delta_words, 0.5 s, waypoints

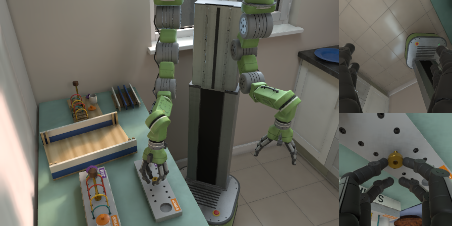R -77 909 898, -10 97 -22, 90 -1 -43, 21, tips 18 -19 146, 18 19 147, -18 13 144, -18 -11 144. L 424 847 969, 0 100 0, -93 0 36, 126, tips 18 74 147, 18 -74 147, -18 -74 147, -18 74 147. Base. Camera 974, -1 55 84, 100 1 0

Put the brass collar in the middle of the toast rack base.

R down 5 tipaway 0 close 15t500506498i500491497m500500500r500500500 L right 0 tipaway 0 B500500500
